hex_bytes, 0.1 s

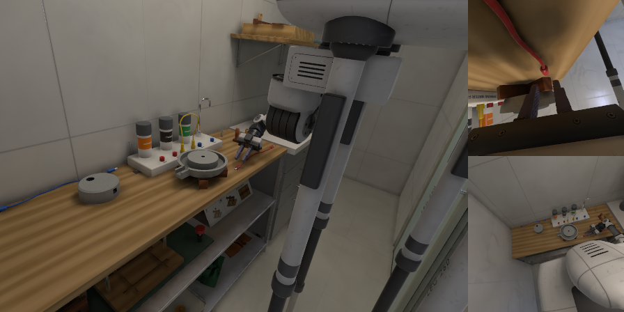R 76 478 1000, -42 57 -70, 86 0 -51, 25. Base. Camera 1325, 4 43 90, 100 -10 0

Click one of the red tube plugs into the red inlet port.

83B80384A800800800C4E800800800
